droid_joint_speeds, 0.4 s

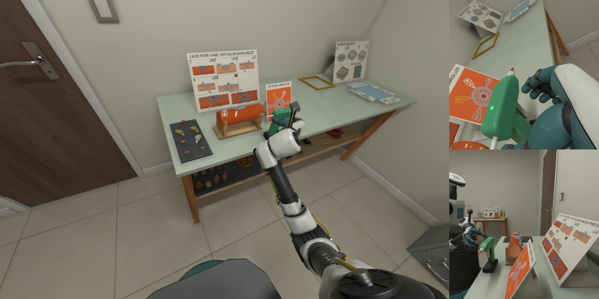R joints 22 27 116 -27 -79 129, 554 -460 144, 92 -16 -35, -19 -98 -6, 74, tips 15 3 124, 21 92 125, 4 92 125, -12 93 122, -27 93 108. Torso joints 196. Base. Camera 162 -35 506, 62 -27 -74, -34 -94 6

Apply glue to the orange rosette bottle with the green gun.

[-0.13, 0.10, -0.16, 0.00, 0.24, 0.19, 0.23, 0.000, 0.000, 0.000, 0.000, 0.000, 0.000, 0.000, 0.000, 0.000, 0.000, 0.000, 0.000, 0.000, 0.000, 0.000, 0.000, 0.000, 0.000, 0.000]
